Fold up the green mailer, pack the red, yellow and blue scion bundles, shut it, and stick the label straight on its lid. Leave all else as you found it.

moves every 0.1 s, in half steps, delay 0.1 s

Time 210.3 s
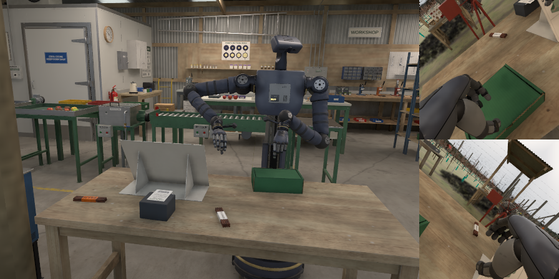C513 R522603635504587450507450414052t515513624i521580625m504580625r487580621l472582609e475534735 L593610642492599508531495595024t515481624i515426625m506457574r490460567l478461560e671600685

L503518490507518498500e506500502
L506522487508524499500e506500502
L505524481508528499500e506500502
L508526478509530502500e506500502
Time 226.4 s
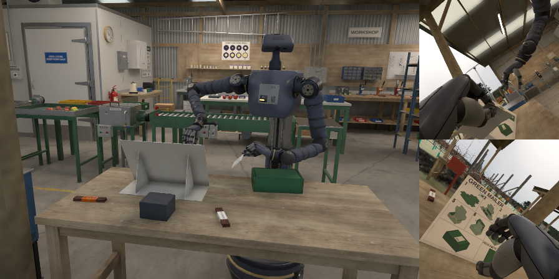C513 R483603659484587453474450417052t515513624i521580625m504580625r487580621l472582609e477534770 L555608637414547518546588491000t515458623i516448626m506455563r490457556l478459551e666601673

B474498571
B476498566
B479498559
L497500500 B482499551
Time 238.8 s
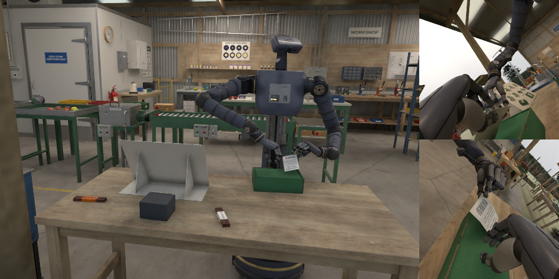C513 R590617639514599497596486475016t515531624i521562625m504562625r487562621l472564609e496542679 L621610649413547486546588508005t514468625i515439626m507456574r490459566l479461559e706593723

R499496492e505490491 Lt501497499i501503499
R500484469502500504500e512480479 L500496500t501492498i501507498m500500498r500500499l500500499
R500474448501500508500e520482473 L500492500t501490497i502509497m500500497r500500497l501500497
R502472442501500508500e525486471 L503492500t500490497i501509497m500500497
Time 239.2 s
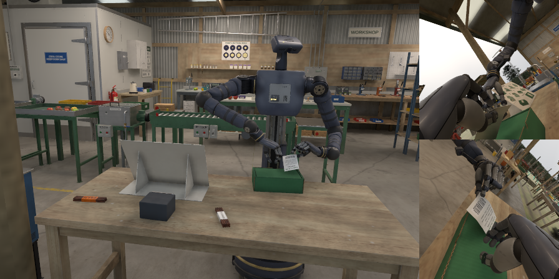C513 R590616636512599497596487475016t515531624i521562625m504562625r487562621l472564609e497540677 L621610649413547486546588508001t515465624i516443625m507456574r490460566l479461559e706593723

R501472440504500508500e525484471 L503494500t500497499i500503499m500500497r500500497l501499497
R499472442504500508500 L500496500t500497499i500503499m500500497r500500497l501500497
R500474448501502508500 L493496499m500500497l500500498
R500482466 L481500495t501496499i501504499m500500497r500500497l500500498
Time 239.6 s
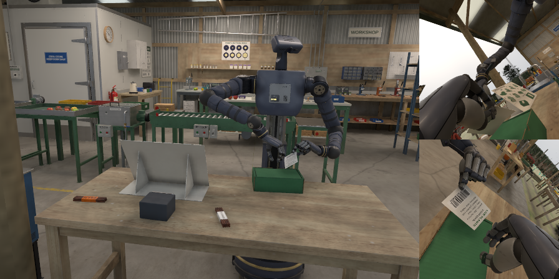C513 R590609622505600499597495475016t515531624i521562625m504562625r487562621l472564609e503536669 L621608648413547486546588508000t515460622i517447623m507456569r490460561l479461555e706593723

R500490482 L467504490m500500497l500500498
L450510484m500500497r500499497l500499498
L441510479500498500500t501495498i501505498m500500497
L439510480t500494498m500500497r500499498l500499499e468518473
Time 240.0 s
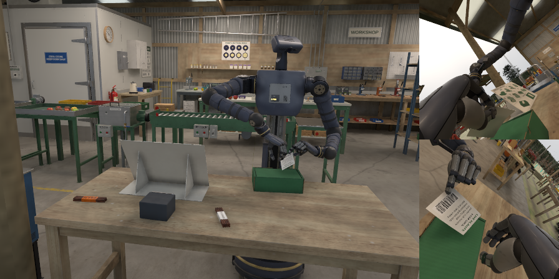C513 R590607618504600499597496474016t515531624i521562625m504562625r487562621l472564609e504536668 L613610646413547486546588508000t516460623i517448624m507456565r490459558l479460552e700597719

L440510481i500506498m500499498l500499499
L440510481500498500500r499499499
L450508484l500499499
L474504491t501494498i501506498r500499499
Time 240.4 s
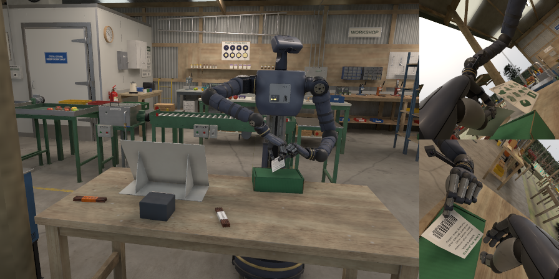C513 R590607618504600499597496474016t515531624i521562625m504562625r487562621l472564609e504536668 L601611642413547485546589508000t515459622i517448624m507455563r490458557l478459551e694599714

Lr500499499
hold
hold
hold
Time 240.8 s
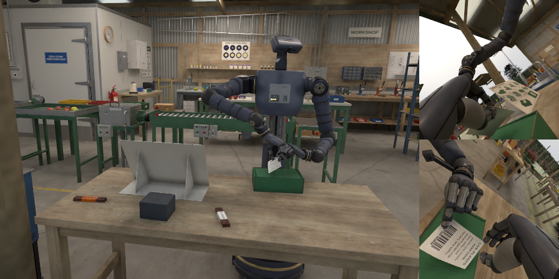C513 R590607618504600499597496474016t515531624i521562625m504562625r487562621l472564609e504536668 L598612641413547485546588508000t515459623i517448624m507455563r490457556l478458551e691600713

hold
R497500500
hold
hold
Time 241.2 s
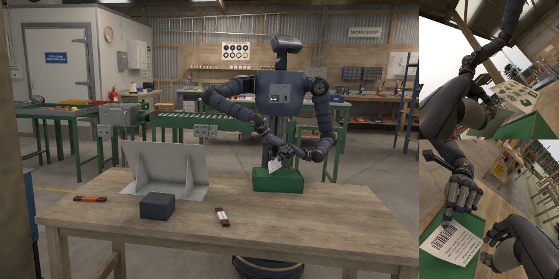C513 R590607618504600499597496474016t515531624i521562625m504562625r487562621l472564609e504536668 L598612641413547485546588508000t515459623i517448624m507455563r490457556l478458551e692600713

R500500500 L482500500500484500500
L464500499500470500500
L459500499500468500500e467504543
L464504499500472500500e477500530
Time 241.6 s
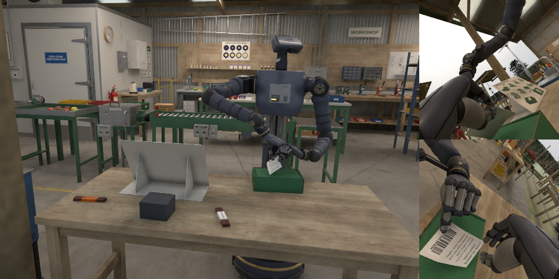C513 R590607618504600499597496474016t515531624i521562625m504562625r487562621l472564609e504536668 L593612640416547473544588515000t515459623i517448624m507455563r490457556l478458551e686601720

L480512499500482500500e480500520
L496520499
L507522501
L513520503
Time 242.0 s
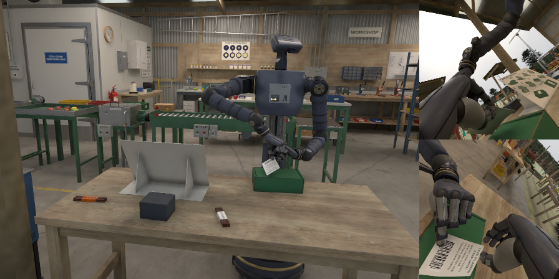C513 R590607618504600499597496474016t515531624i521562625m504562625r487562621l472564609e504536668 L590615640419547464543588519000t515459623i517448624m507455563r490457556l478458551e683601723

L515520504
L515518504e510498501
L515518504e515498497
L516520503e514498499
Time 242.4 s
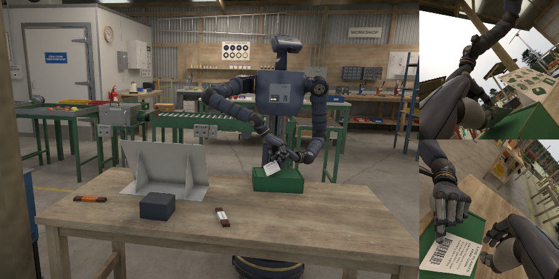C513 R590607618504600499597496474016t515531624i521562625m504562625r487562621l472564609e504536668 L593619641419547464543588519000t515459623i517448624m507455563r490457556l478458551e685601724

L514520502e507498501
L514520502e502500501
L512520502e499500502
L511520499e497500500
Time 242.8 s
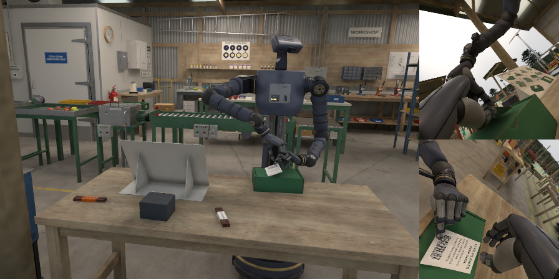C513 R590607618504600499597496474016t515531624i521562625m504562625r487562621l472564609e504536668 L596624641419547464543588519000t515459623i517448624m507455563r490457556l478458551e685601724

L508512499e498500499
L503504500
hold
hold
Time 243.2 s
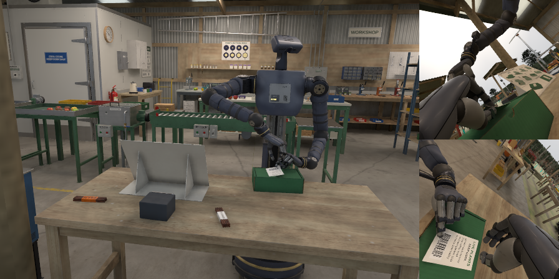C513 R590607618504600499597496474016t515531624i521562625m504562625r487562621l472564609e504536668 L597626641419547464543588519000t515459623i517448624m507455563r490457556l478458551e685601724

hold
R499512507 L501500498500502500500
R500528513 L503500497500506500500
R498546521 L503500497500508500500
